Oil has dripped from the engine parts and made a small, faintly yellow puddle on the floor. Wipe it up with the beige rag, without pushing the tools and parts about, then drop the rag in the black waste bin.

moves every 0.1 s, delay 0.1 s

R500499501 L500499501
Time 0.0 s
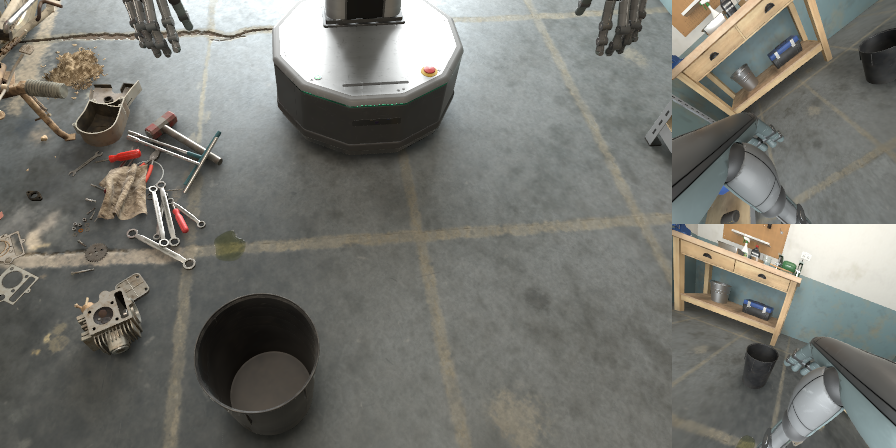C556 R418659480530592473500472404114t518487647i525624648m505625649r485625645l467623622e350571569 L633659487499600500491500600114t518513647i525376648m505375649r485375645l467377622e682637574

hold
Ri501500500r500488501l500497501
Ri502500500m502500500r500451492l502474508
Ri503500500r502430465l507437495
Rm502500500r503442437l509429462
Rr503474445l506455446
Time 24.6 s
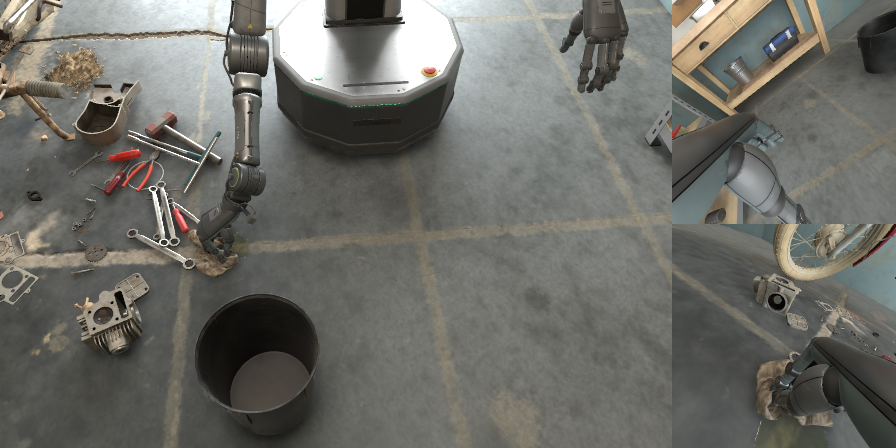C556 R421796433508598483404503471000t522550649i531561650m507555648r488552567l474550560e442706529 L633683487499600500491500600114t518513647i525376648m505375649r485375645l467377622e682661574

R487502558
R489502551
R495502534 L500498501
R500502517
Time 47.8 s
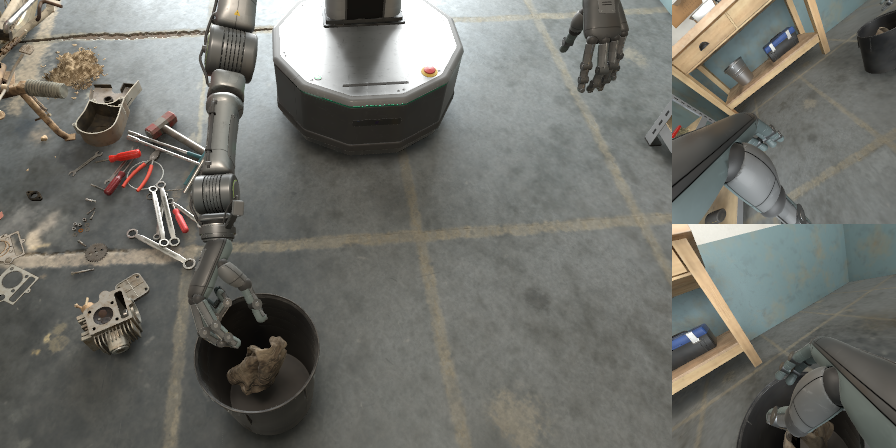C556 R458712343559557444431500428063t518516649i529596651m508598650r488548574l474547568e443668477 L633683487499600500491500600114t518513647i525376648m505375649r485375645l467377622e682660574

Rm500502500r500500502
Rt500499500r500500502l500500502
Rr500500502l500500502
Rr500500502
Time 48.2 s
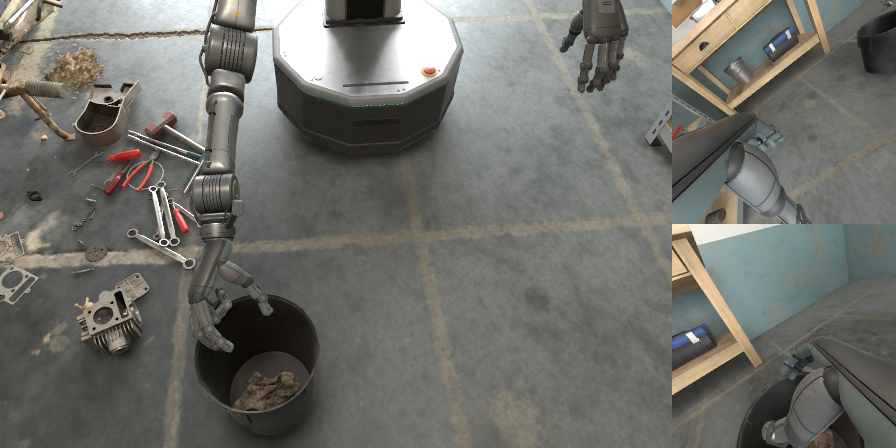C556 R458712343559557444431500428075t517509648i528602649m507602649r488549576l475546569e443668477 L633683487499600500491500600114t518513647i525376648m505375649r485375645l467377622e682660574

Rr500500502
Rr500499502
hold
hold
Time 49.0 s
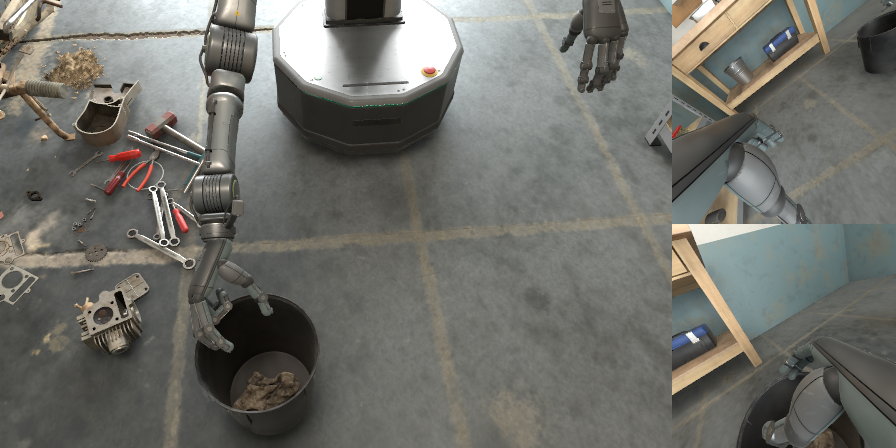C556 R458712343559557444431500428075t518509648i528602649m507602649r488548579l474546571e443668477 L633683487499600500491500600114t518513647i525376648m505375649r485375645l467377622e682661574

R483472516
R479464521
R476460523
R477460523
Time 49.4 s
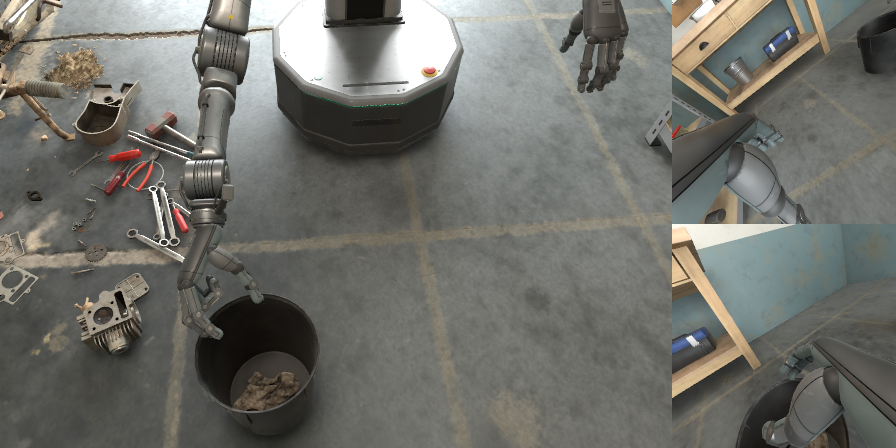C556 R453704347559558443431500428075t518509648i528602649m507602649r488548579l474546571e437674483 L633683487499600500491500600114t518513647i525376648m505375649r485375645l467377622e682660574

R480466519
R485474515
R492485509
hold
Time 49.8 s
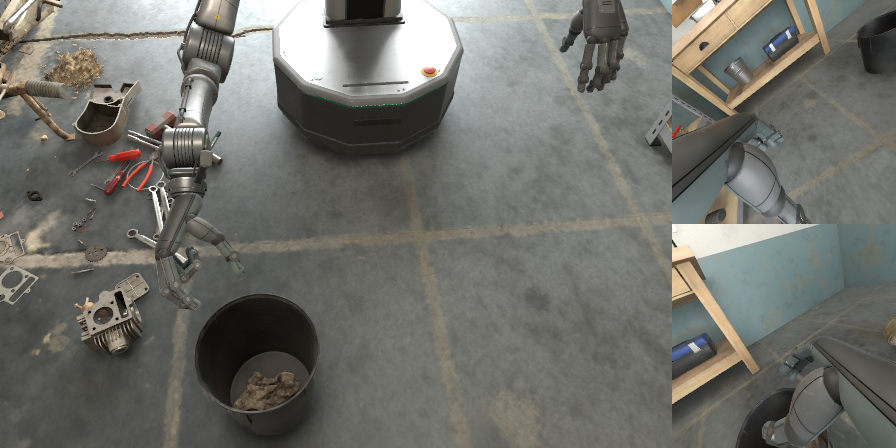C556 R446692354559558443431500428075t518509648i528602649m507602649r488548579l474546571e427676488 L633683487499600500491500600114t518513647i525376648m505375649r485375645l467377622e682660574

hold
hold
hold
hold
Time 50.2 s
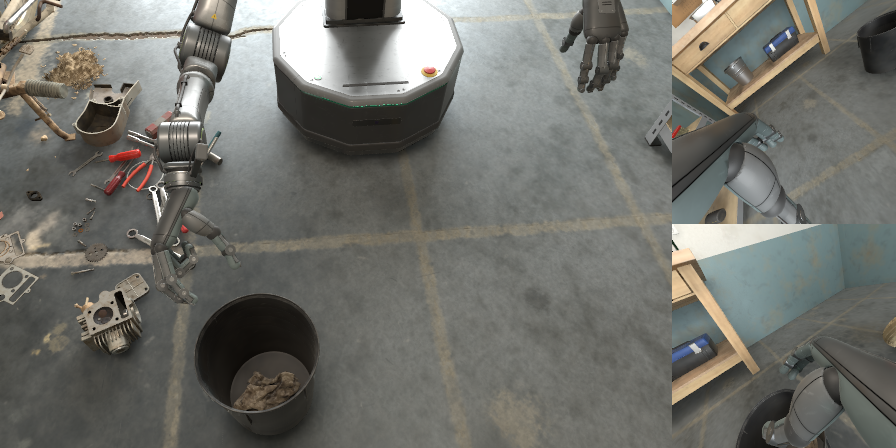C556 R445691355559557444431500428075t518509648i528602649m507602649r488548579l474546571e426677489 L633683487499600500491500600114t518513647i525376648m505375649r485375645l467377622e682661574

hold
hold
hold
hold
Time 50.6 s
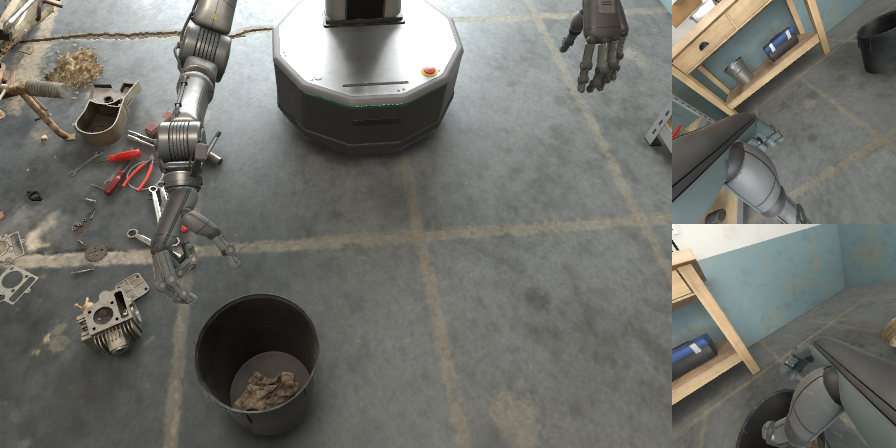C556 R445691355559557444431500428075t518509648i528602649m507602649r488548579l474546571e426677489 L633683487499600500491500600114t518513647i525376648m505375649r485375645l467377622e682661574

hold
hold
hold
hold
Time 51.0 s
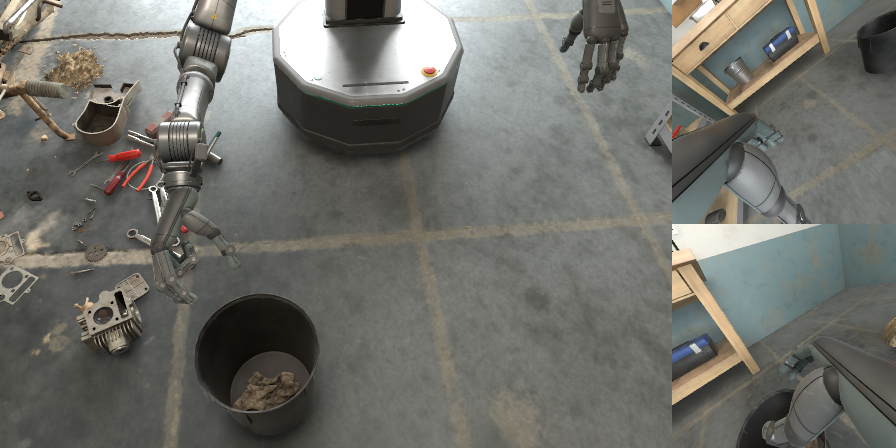C556 R445691355559557444431500428075t518509648i528602649m507602649r488548579l474546571e426677489 L633683487499600500491500600114t518513647i525376648m505375649r485375645l467377622e682661574

hold
hold
hold
hold
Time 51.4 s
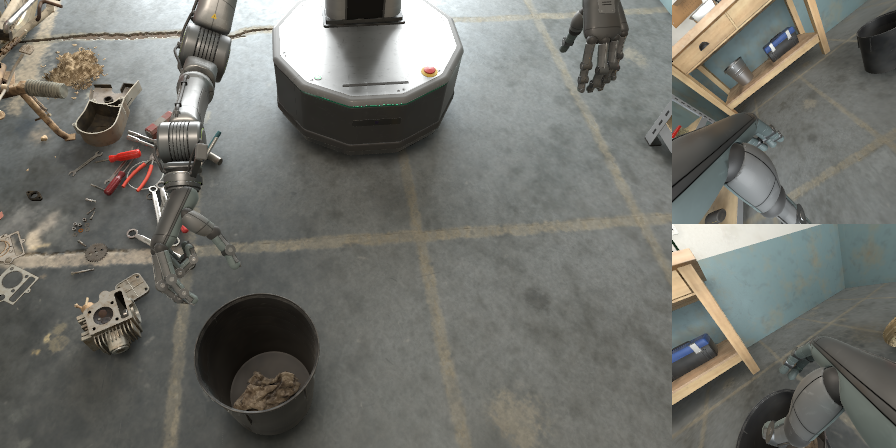C556 R445691355559557444431500428075t518509648i528602649m507602649r488548579l474546571e426677489 L633683487499600500491500600114t518513647i525376648m505375649r485375645l467377622e682661574

done
